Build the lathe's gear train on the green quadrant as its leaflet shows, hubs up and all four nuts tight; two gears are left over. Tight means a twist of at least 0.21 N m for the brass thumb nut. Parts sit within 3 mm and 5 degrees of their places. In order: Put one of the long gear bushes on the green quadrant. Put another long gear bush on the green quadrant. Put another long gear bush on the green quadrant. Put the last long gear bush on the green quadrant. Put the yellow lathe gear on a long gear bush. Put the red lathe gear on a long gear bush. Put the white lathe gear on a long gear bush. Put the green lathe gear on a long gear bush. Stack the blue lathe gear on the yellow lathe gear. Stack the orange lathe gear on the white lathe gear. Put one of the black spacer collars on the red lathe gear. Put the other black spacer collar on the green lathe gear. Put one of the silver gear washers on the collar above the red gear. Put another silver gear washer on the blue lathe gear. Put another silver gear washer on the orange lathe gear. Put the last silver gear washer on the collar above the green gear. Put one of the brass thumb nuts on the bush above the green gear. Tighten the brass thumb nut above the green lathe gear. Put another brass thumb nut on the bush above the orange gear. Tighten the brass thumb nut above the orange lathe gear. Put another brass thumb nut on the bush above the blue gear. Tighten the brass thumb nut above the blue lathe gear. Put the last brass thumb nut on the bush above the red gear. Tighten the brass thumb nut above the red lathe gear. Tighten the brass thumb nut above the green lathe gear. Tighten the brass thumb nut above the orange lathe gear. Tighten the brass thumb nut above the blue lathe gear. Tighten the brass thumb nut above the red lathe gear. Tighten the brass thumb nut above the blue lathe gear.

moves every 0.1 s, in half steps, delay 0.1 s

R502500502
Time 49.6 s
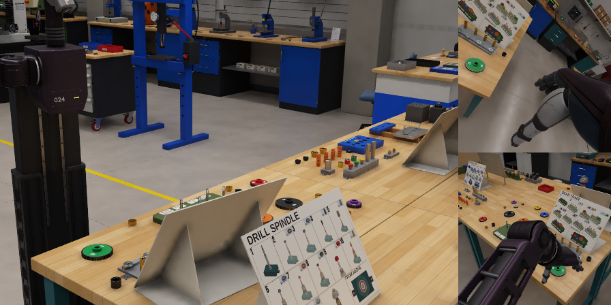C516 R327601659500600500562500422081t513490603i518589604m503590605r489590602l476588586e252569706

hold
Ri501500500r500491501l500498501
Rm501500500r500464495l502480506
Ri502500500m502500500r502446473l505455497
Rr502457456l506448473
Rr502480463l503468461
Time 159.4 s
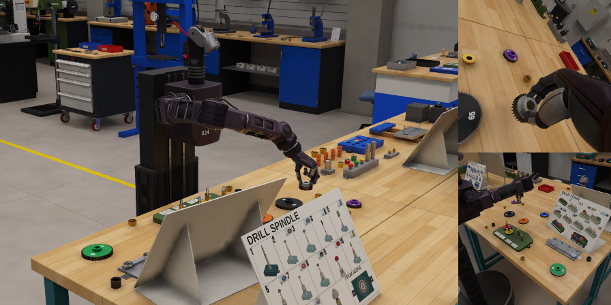C516 R565662735500600500600500496021t512522604i520555605m504555605r492534548l482534544e485597705

R426486464502498502500
R447490475
R469494486500498502500
R486498495
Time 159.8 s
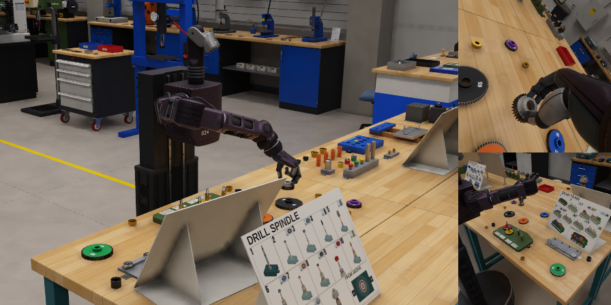C516 R549659727500600500600500497021t512522604i520555605m504555605r492534548l482534544e468595697

hold
hold
B499500499
B491499490
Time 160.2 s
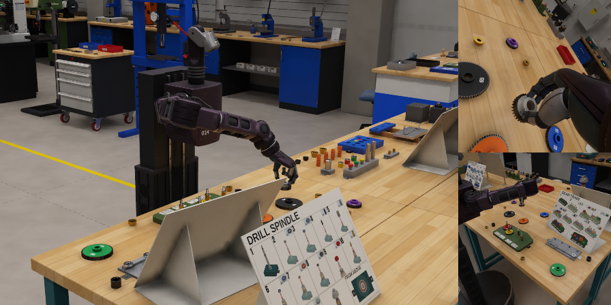C516 R548659726500600500600500498021t512522604i520555605m504555605r492534548l482534544e468595697

B477497473
B462496455
B451496443
B446496438
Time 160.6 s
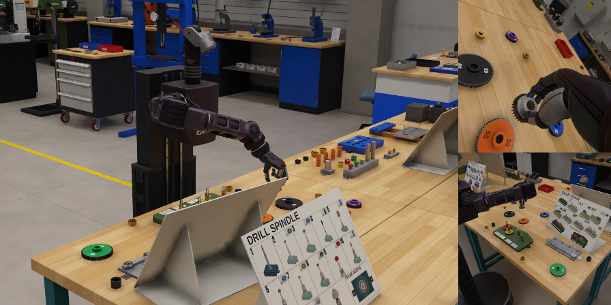C516 R536659724499600500600501491021t512522604i520555605m504555605r492534548l482534544e452594701

B449496441
B458497451
B472498467
hold
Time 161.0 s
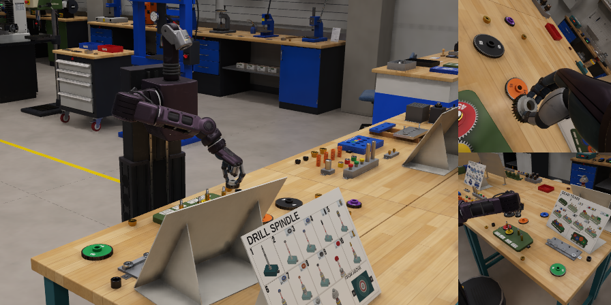C516 R501658726500600500597500474021t512522604i520555605m504555605r492534548l482534544e417595716

hold
hold
hold
hold
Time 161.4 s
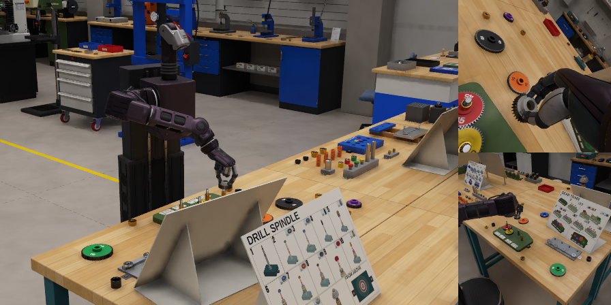C516 R498659726499600500596501472021t512522604i520555605m504555605r492534548l482534544e413595719

hold
hold
hold
R486498499
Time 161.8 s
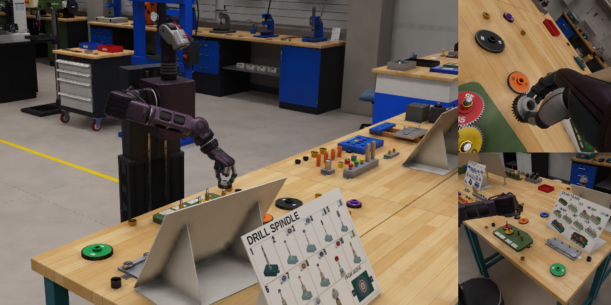C516 R498659726500600500596500472021t512522604i520555605m504555605r492534548l482534544e413595719

R466496494
R442494489
R427498486500498500500
R423506486
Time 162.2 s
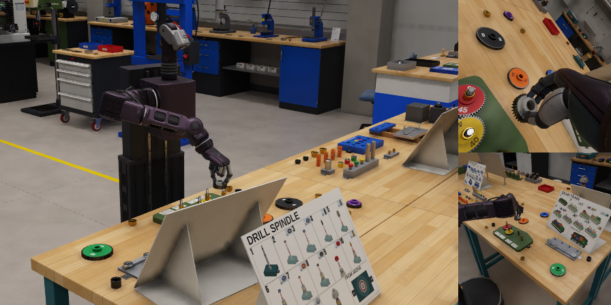C516 R492658725500600500596500472021t512522604i520555605m504555605r492534548l482534544e406595719

R431514487
R452522490
R476526497
R492518502
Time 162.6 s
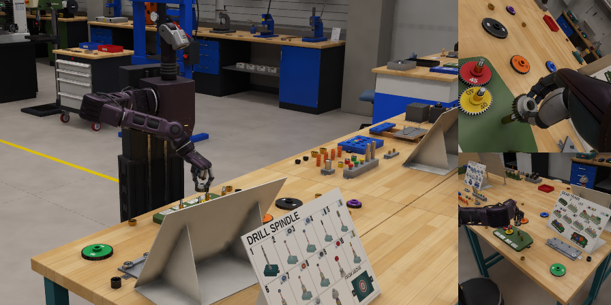C516 R477662721500600500596500473021t512522604i520555605m504555605r492534548l482534544e391599721

hold
hold
hold
R502498502
hold
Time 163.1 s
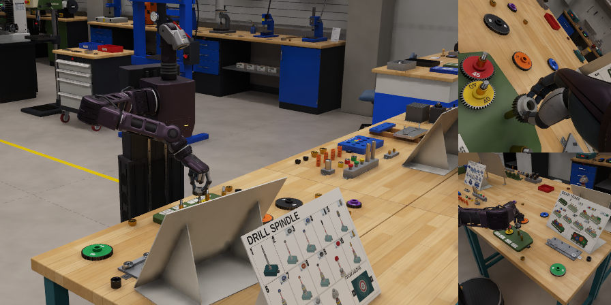C516 R476664721500600500596500473021t512522604i520555605m504555605r492534548l482534544e390599721

R504498502
hold
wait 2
R500500502
R500502502
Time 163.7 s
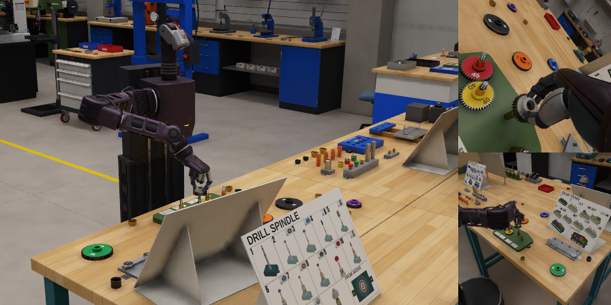C516 R477663721500600500596500473021t512522604i520555605m504555605r492534548l482534544e391599721

R498504502
R498504502
R498506502
R500508502
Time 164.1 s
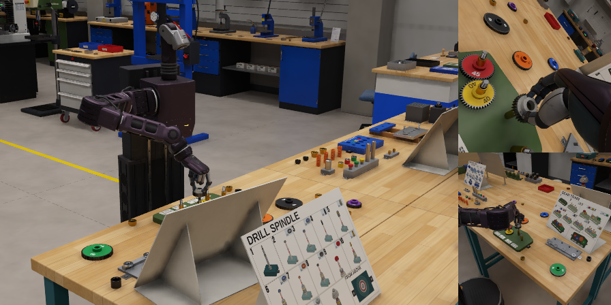C516 R476664721500600500596501473021t512522604i520555605m504555605r492534548l482534544e390600721

R502510504
R502510504
R502510502
R500510502
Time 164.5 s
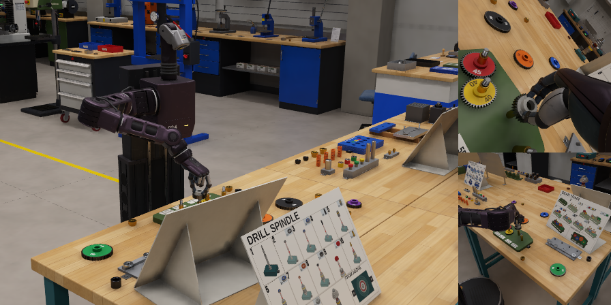C516 R476667721500600500596501473021t512522604i520555605m504555605r492534548l482534544e391601721

R500510502
R500510502
R500510502e502500500
R500510504
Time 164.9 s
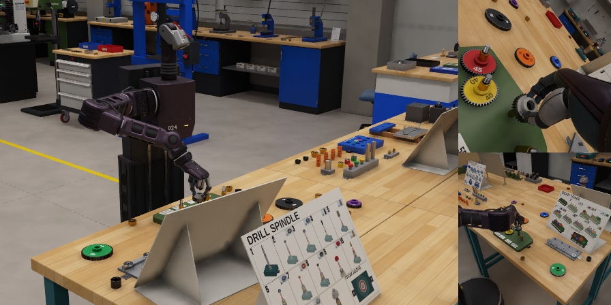C516 R476669721500600500596500473021t512522604i520555605m504555605r492534548l482534544e391602720

R502510504
R502510502
R502510502
R500510502
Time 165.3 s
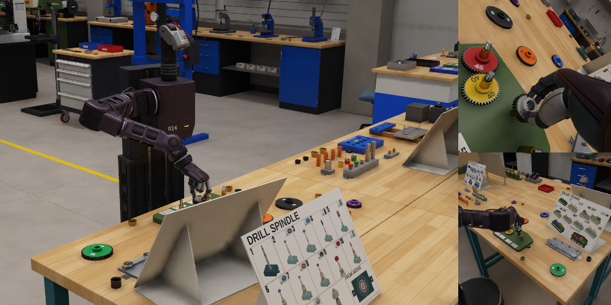C516 R476672721500600500596500473021t512522604i520555605m504555605r492534548l482534544e392603720

R500510504
R500510502
R502510502
R500510502
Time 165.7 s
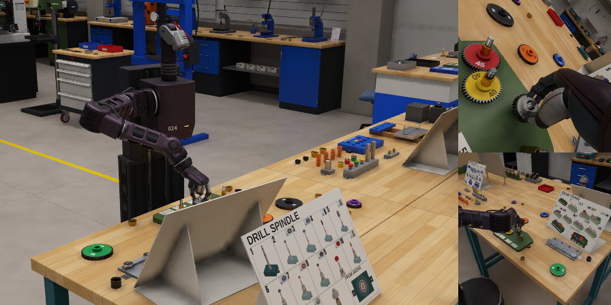C516 R476674721500600500596500473021t512522604i520555605m504555605r492534548l482534544e392604720

R500510502
R500510502
R502510502
R502510502
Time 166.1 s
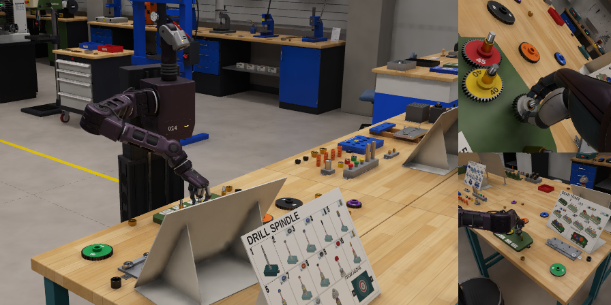C516 R476677721500600500596500473021t512522604i520555605m504555605r492534548l482534544e393606720

R500510502
R500510504
R500510504
R502510502
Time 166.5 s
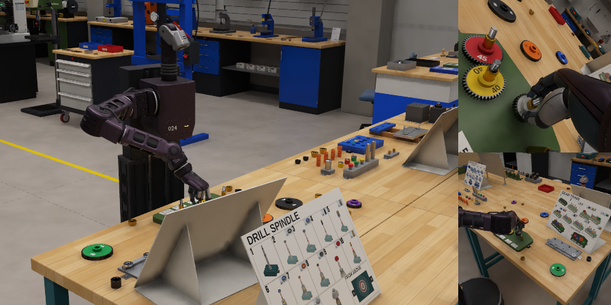C516 R476679721500600500596500473021t512522604i520555605m504555605r492534548l482534544e393607720

R502510502
R502510502
R500506502
R500502502
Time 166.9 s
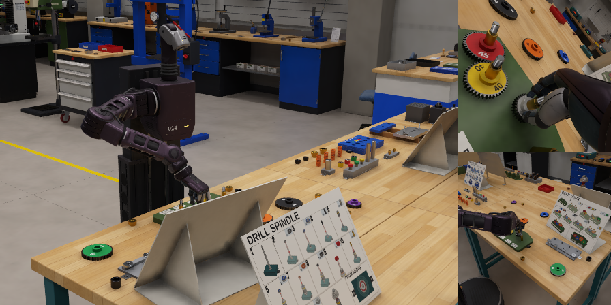C516 R476681721500600500596500473021t512522604i520555605m504555605r492534548l482534544e394609719

R500500502
hold
hold
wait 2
R500500502i497489497m501491496r500501499l500501499
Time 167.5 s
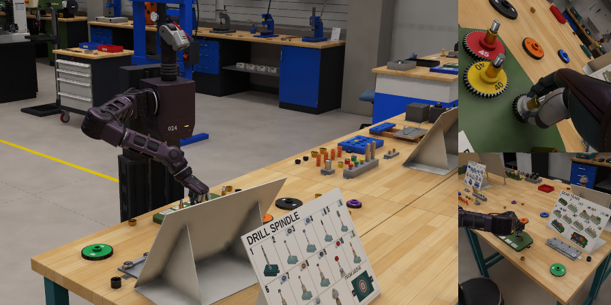C516 R476682721500600500596500473021t512522604i519556605m505555605r492535547l482534543e394609719

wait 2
R500498502t501510498i500494499m500495499
Rt500501500i501500500m499500500r500499501l500499501
R500496502t500498500i501502500m499502500
Rt500496500i500504500m499504500
Rt500494500i500507500m500508500r500500501l500500501
Rr500500502l501499503
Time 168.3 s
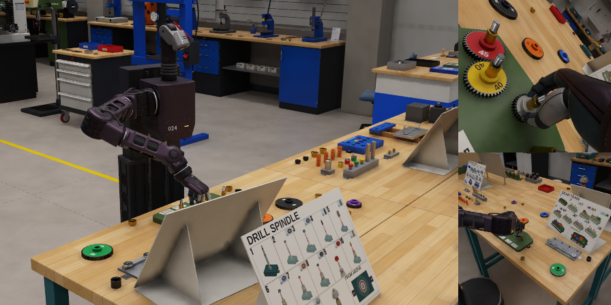C516 R476682721500600500596500473026t512519605i520558606m505557606r492534548l482534544e393609719

Rt500498500i500503500m501504500r500500504
Rl501498503
R500486504l500500504
R500470504r500500502l500500503
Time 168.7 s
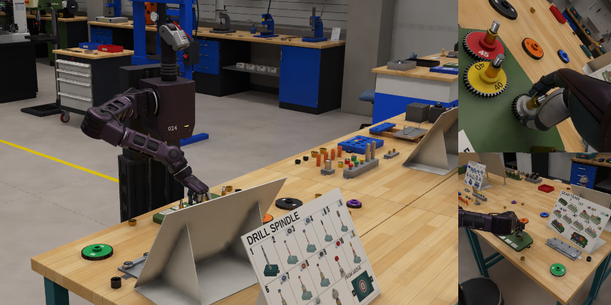C516 R476681721500600500596500473036t512515605i520563606m505564606r492534551l482533547e393609719

R500444502
R500424502t500497500i500503500m500502500r500500502e488450505
R488416489500506500500m500503500
R473418475500516500500r500500502
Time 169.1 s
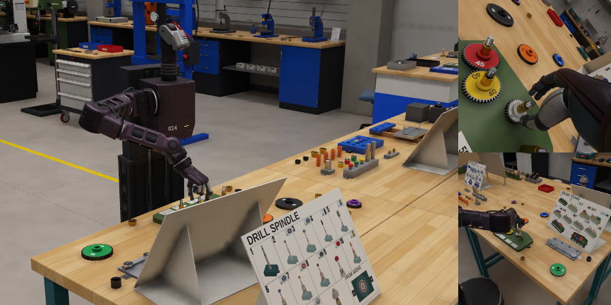C516 R476671721500600500596500473036t512515605i520564606m506564606r492534554l482533550e391603720

R450444456500526500500
R433470439500528500500
R423496428500530500500
R424506424500530500500
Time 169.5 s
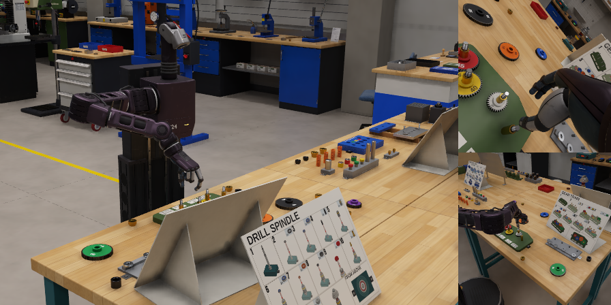C516 R467659713500600500591500458041t512513605i520566606m506567606r492534555l482533550e380598724

R425510426500530500500
R423510426498530502500
R423510426498530502500
R424510424500530500500
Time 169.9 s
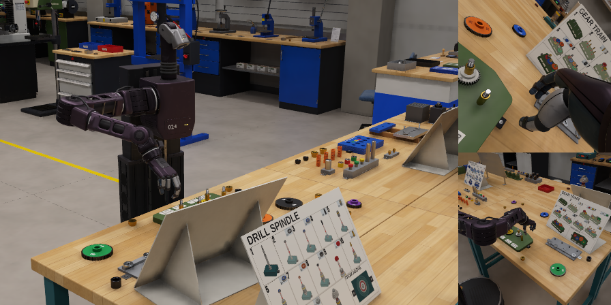C516 R451661697501600500580500440041t512513605i520566606m506567606r492534555l482533550e369602730

R423510426500530500500
R423508426498530502500
R423508426498530502500
R423510426500530500500
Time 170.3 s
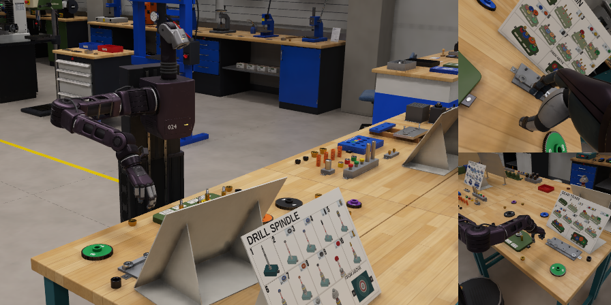C516 R434663681500600500566500425041t512513605i520566606m506567606r492534555l482533550e363605734

R425510426500530500500
R425510426498530502500
R425516428498530502500
R429524430498530500500
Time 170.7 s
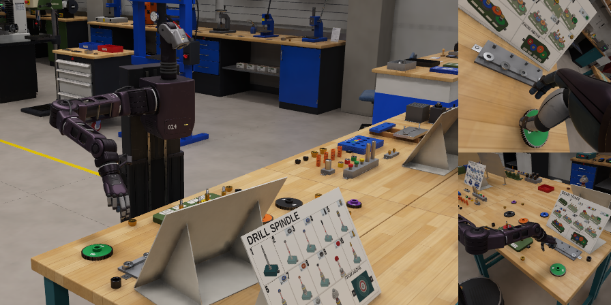C516 R418666666500600501548500412041t512513605i520566606m506567606r492534555l482533550e363606734

R441540441498528500500
R458554458498524502500
R479556477498518502500
R492546492498512500500
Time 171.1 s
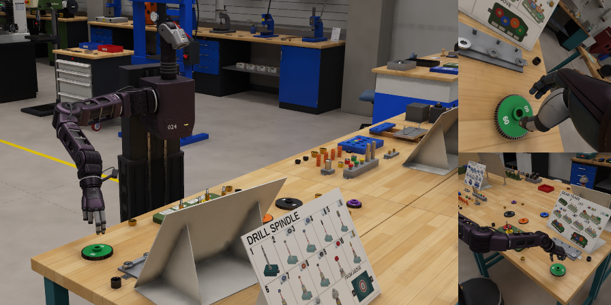C516 R405675653500600500529500404041t512513605i520566606m506567606r492534555l482533550e368609731

R500526500
hold
hold
hold
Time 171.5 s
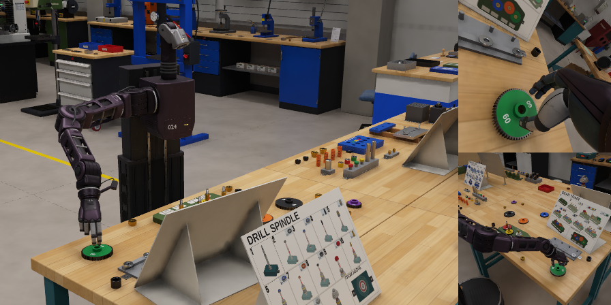C516 R404680652501600500525499403041t512513605i520566606m506567606r492534555l482533550e369610730

hold
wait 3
R502512504502500502500t500503499i500498499m500498499
R502526504t501510499i499494499m500495499r500500499e512500493
R502534504t500505499i500497499m500498499r499500500
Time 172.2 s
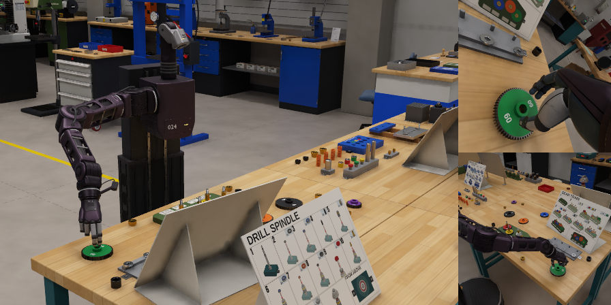C516 R405682652500600500525500403039t512514604i520565605m506566605r492534555l482533550e369610730

R500528502t501511499i500494500m500494499r499500498l500500499
R500522504t500497501i500501501m500499501r500500501l500500501
R500514502m500500501r500500501
R502506502t499494501i500502500l500500501
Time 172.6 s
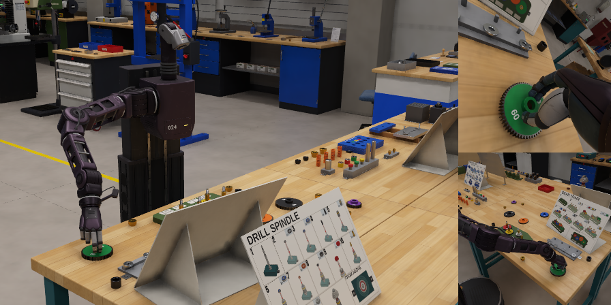C516 R404687652500600500525500403029t513519604i520560605m505561605r492534555l482533550e372612728

Ri500503500
Rt499496500
Rt500504500i500496500m500495500
hold
hold
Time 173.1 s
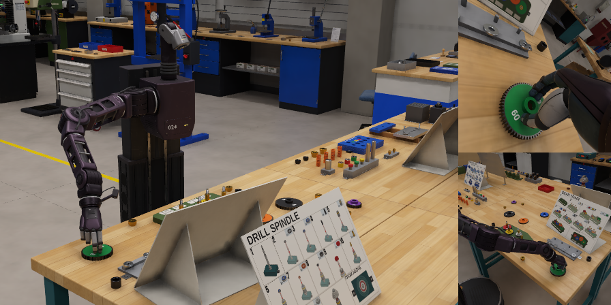C516 R405687652500600500525500403029t513518605i520561605m505560605r491534556l482533550e372612728

Rt500505500i500495500m500499500
Rt500506500i500499500
Ri500501500
Rt500507500i500501500
Rt500508499
Rt500509499m500499500
Rt500509499
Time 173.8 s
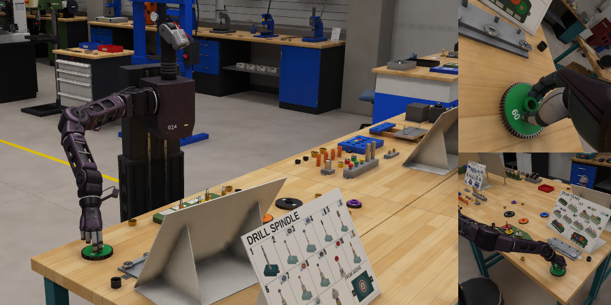C516 R405687653500600501525501403024t512522605i520559606m505559606r491534556l482533550e372612728

Rt500507498i500497499m500497499
Rt501514496i499493499m500493498r500500498l500500498
Rt502522492i499489497m499489496l501500498
Rt503525491i499489497m499488496r500500497
Rl501501498
R500506500r500500498
Rr500500498l501500498
Rr500500498l500500498
hold
Rr500500498l500500498
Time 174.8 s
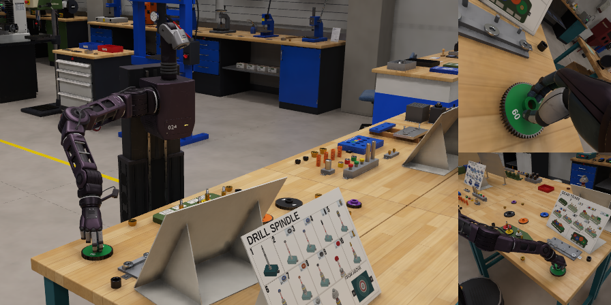C516 R405687653500600501525501403021t512524605i521557605m505558605r492534551l482533545e372612728

R500500500
R500492500r500501498l500501498
R500480500
R502464502
R508448506498498500500
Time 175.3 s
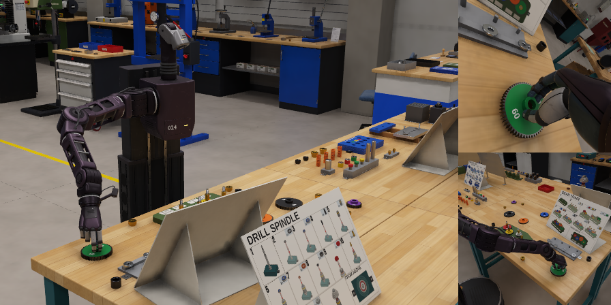C516 R404684652500600501525501403020t513525605i521557605m505558606r492534548l482534543e371611729

R513432515500496500500t502523491m500488495r500501499l500501499
R521426525500496500500
R534424538500494500500
R548438552500494500500
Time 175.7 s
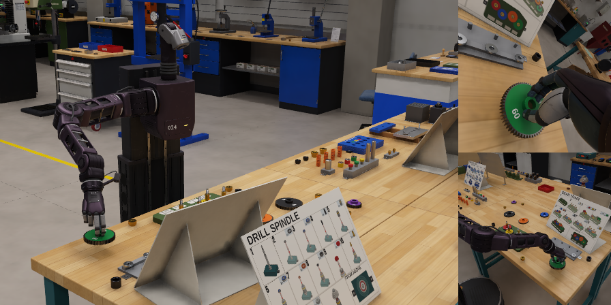C516 R407673655500600500527501404020t513525605i521557605m505558606r492535548l482535543e367608731

R559452563500494500500t502522492i498489497r500501499
R565468569500494500500
R567476571500494500500
R567482573500494500500
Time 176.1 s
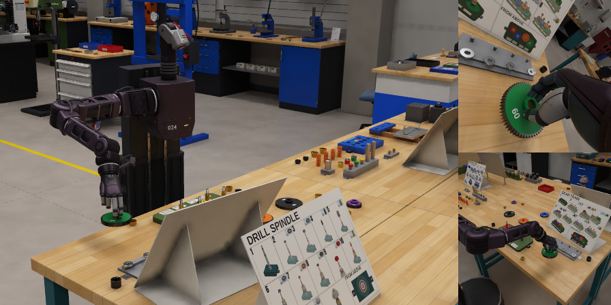C516 R421664669499600500532500405020t513525605i520557605m505558606r492536547l482535542e363606734

R567484571502494500500
R567484571502494500500e512486493
R567484571500494500500
R567482571500494498500
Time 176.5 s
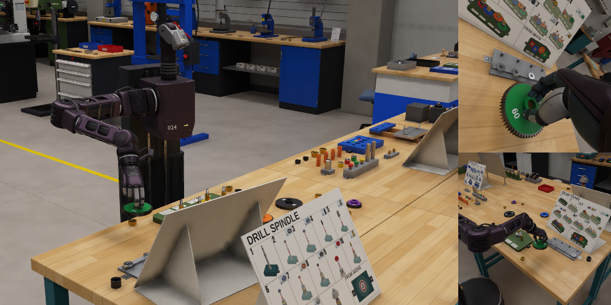C516 R434662683499600500536500407020t513525605i520557605m505558606r492536547l482535542e365604733

R567484573500494500500
R565484571500494500500
R565482571502494500500
R565484571502494500500
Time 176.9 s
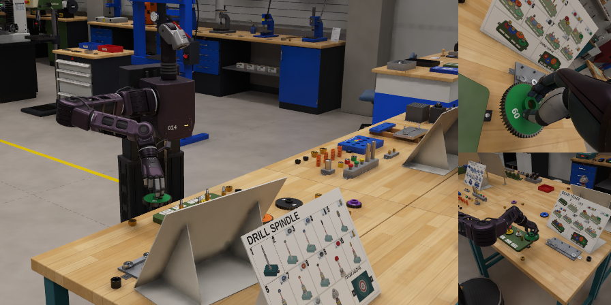C516 R447659698500600500539500408020t513525605i520557605m505558606r492536547l482535542e372602728

R565488571500494500500t501522492e553478475
R559494565500494500500
R551502555500494500500
R536512540
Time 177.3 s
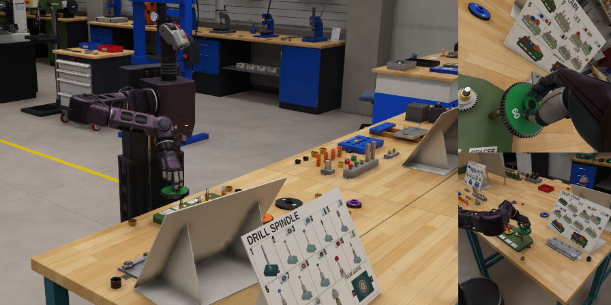C516 R458658709499600500543500410020t513525605i520557605m505558606r492536547l482535542e381599724

R519520523
R507518512
R502508506
R500498504500498500500
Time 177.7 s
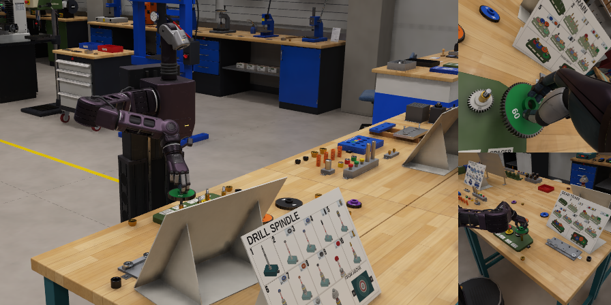C516 R462663713499600500544501410020t513525605i520557605m505558606r492536547l482535542e387600722

hold
hold
hold
R500500504
R500504506
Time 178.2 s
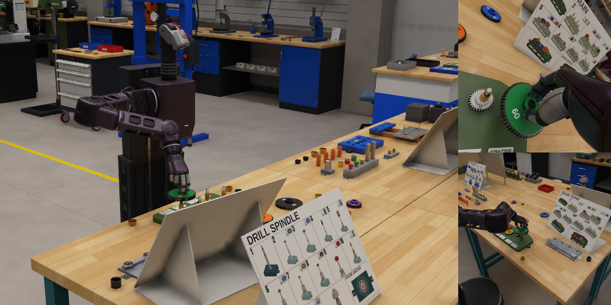C516 R462663713499600501544501410020t513525605i520557605m505558606r492536547l482535542e387600722

R498506508
R498504508
R500506506
R500508504
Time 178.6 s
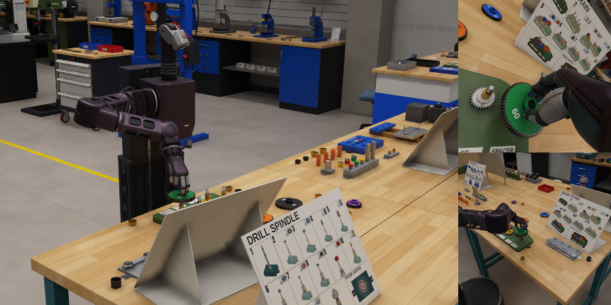C516 R462664714499600500544501410020t513525605i520557605m505558606r492536547l482535542e387601722

R500508504t500522492i498489497m501488495
R500508504
R502506504
R502506502
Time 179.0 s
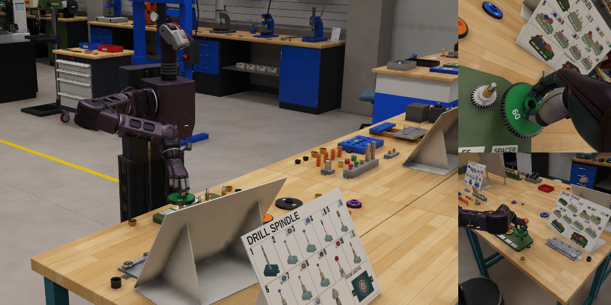C516 R462667714499600501544501410021t511525605i520557605m506559606r492536547l482535542e388603721

R500508502
R500508502
R500508504
R502506504t504522492
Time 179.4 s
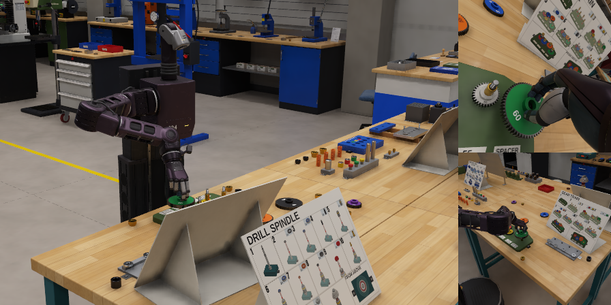C516 R462669714499600501544501410021t510525605i520557605m506559606r492536547l482535542e388604721

R500506504
R500506502
R500508502
R502508504
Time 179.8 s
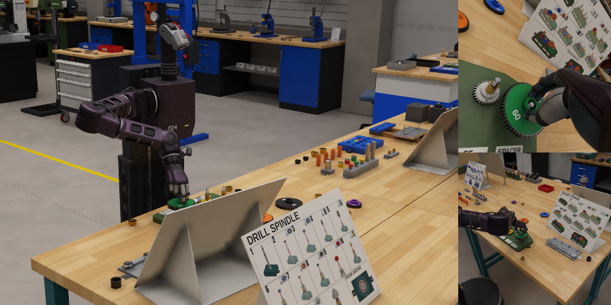C516 R461672714499600501544501410021t512525605i520557605m506559606r492536547l482535542e388605721

R502508504
R502506504
R500506504
R500506502
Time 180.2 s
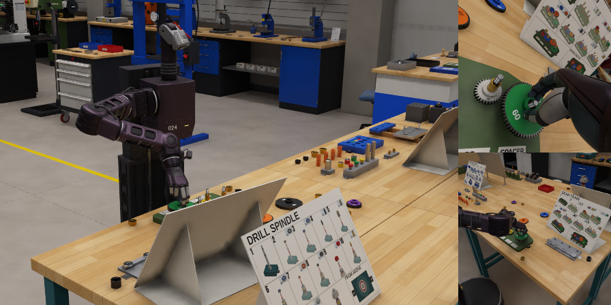C516 R462674714499600501544501410021t512525605i520557605m506559606r492536547l482535542e389606721

R500508502
R500508504
R500508504
R500508502e504502500
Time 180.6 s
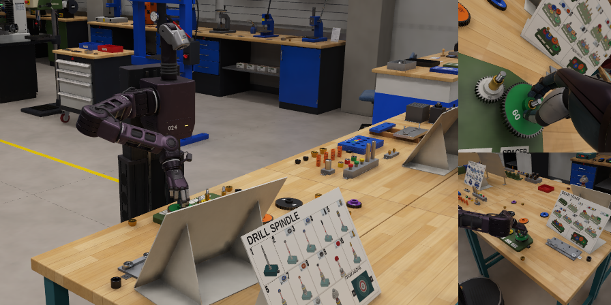C516 R462677714499600501544501410021t512525605i520557605m506559605r492536547l482535542e389608721

R500508502e502502498
R500506504e500502500
R502506504t504522492m499487495e502502498
R502508504e500502500
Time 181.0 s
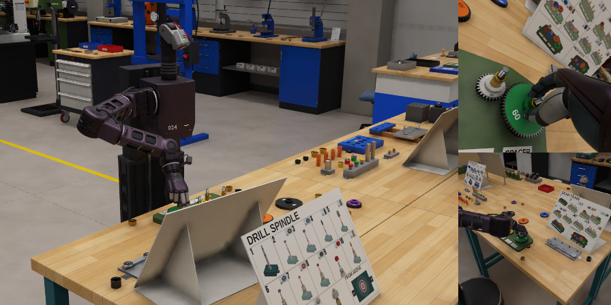C516 R462679714499600501544501410021t512525605i520557605m506559605r492536547l482535542e390609720

R502506504e502506500
R500506504e500502500
hold
hold
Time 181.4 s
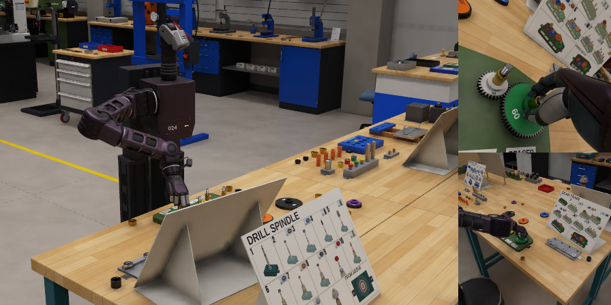C516 R462681714499600501544501410021t513525605i520557605m506558605r492536547l482535542e391610720

hold
R500498502t502517494i498492498m499491496
R500496502t500506499i499497500m500497499
Rt500499500i500501500m500501500
Rt500497500i500503500m501503500
